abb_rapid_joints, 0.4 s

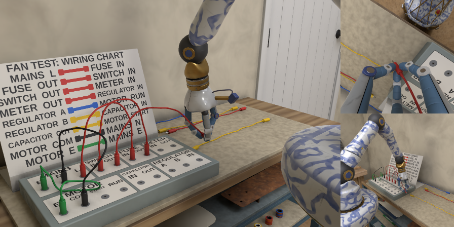R joints -12 42 -1 107 -20 35 -62, 499 37 89, -1 -21 -98, -1 98 -21, 9, tips 0 -12 145, 12 6 146, -11 5 145. Torso joints 592. Base. Camera -110 663 461, 73 -60 -34, -63 -77 0
MoveAbsJ [-12.2,42.5,-1.0,107.2,-19.5,34.6,-62.3], vmax, fine, tool0;
g_MoveTo 9.0;
Set_thumb [0.0,-12.2,145.4];
Set_index [11.9,6.2,145.9];
Set_middle [-10.6,5.3,145.4];
Set_torso [591.5];
Set_base [0.0,0.0,0.0];

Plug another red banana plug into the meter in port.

MoveAbsJ [12.8,44.4,23.5,100.3,-1.0,36.9,-86.3], vmax, fine, tool0;
g_MoveTo 0.0;
Set_thumb [0.0,-0.2,138.3];
Set_index [-9.1,-2.7,132.9];
Set_middle [9.4,-1.6,133.4];
